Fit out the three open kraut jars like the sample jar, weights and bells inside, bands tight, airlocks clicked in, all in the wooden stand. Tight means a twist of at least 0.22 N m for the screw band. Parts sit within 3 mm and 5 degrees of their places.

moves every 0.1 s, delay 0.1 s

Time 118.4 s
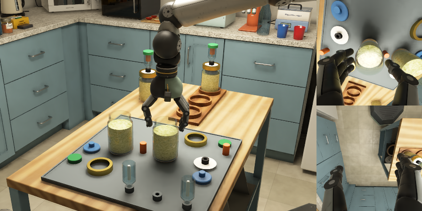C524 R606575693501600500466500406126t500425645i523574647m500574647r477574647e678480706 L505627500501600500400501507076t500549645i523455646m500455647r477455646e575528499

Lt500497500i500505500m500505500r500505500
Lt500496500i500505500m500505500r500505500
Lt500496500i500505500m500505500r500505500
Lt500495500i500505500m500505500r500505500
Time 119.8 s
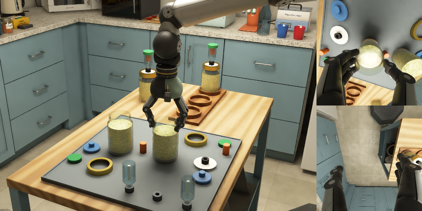C524 R606575693501600500466500406126t500425645i523574647m500574647r477574647e678480706 L505627500501600500400501507060t500540645i523468647m500462647r477469647e575529499

L503489501t500475494
L504483508i500514497
L508481519
L513481532
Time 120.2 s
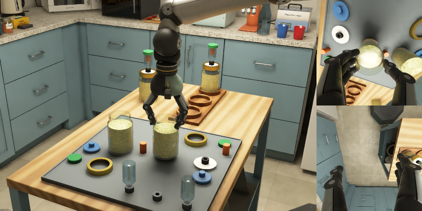C524 R606575693501600500466500406126t500425645i523574647m500574647r477574647e678480706 L505625501501600499400501507060t500539645i523469647m500462647r477469647e576526498

L517483541500501500500
L518486548
L519489551500501500500
L520491552
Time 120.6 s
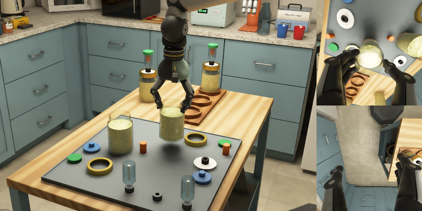C524 R606574693501600500466500406126t500425645i523574647m500574647r477574647e678480706 L511619517501600500400501508060t500539645i523469647m500462647r477469647e577521495

L520492553500501500500
L520493551500501500500
L520494551e493497523
L521495552501501500500e493497525
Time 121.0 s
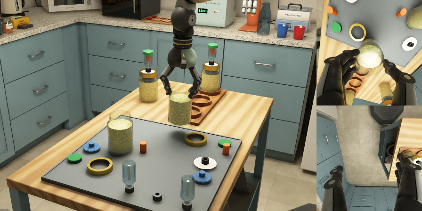C524 R606575693501600500466500406126t500425645i523574647m500574647r477574647e678480706 L519617540500600499400500509060t500539645i523469647m500462647r477469647e576520499

L521496551e493495530
L521497551500501500500e494492533
L520496551500501500500e494497537
L520497551500501500500e495502537
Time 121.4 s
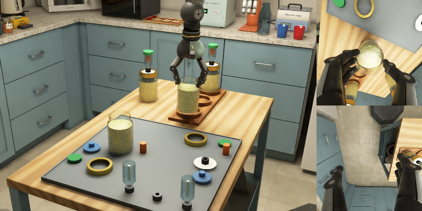C524 R606575693501600500466500406126t500425645i523574647m500574647r477574647e677480706 L526616560500600500401500510060t500539645i523469647m500462647r477469647e573517510

L521498552501501500500e496503539
L521498550501501500500e498503539
L521499549e500503541
L519501544500501500500
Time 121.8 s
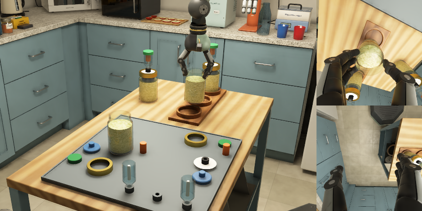C524 R606575693501600500466500406126t500425645i523574647m500574647r477574647e677479706 L536616585501600500401501512060t500539645i523469647m500462647r477469647e572518525

L516500537
L512502525
L508505513
L504505504
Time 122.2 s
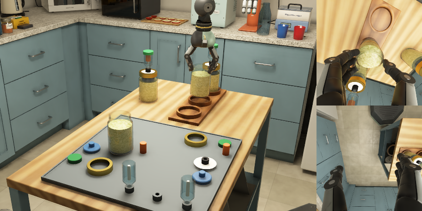C524 R607575694501600500466500406126t500425645i523574647m500574647r477574647e678480706 L542618602501600500401501513060t500539645i523469647m500462647r477469647e573520539

hold
hold
L501497498500501501500
hold
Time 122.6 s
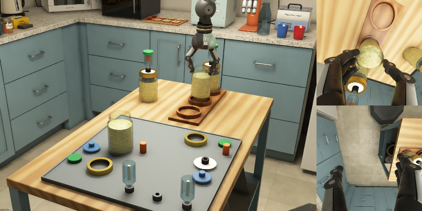C524 R606575693501600500466500406126t500425645i523574647m500574647r477574647e678480706 L543620603501600500401501513060t500539645i523469647m500462647r477469647e573521540

hold
hold
L501499499
L501500499
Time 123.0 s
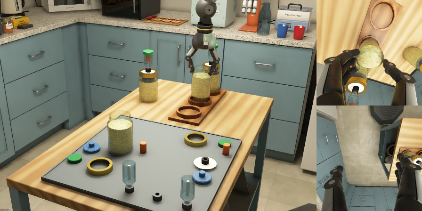C524 R607575693501600500466500406126t500425645i523574647m500574647r477574647e678480706 L543620603500600500401500513060t500539645i523469647m500462647r477469647e573521540

hold
L501498499
hold
hold
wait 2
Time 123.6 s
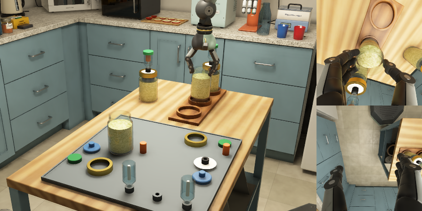C524 R607575693501600500466500406126t500425645i523574647m500574647r477574647e678480706 L543621603500600500401500513060t500539645i523469647m500462647r477469647e573521540

L501498498
L501498497
hold
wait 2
L501499499501500499500
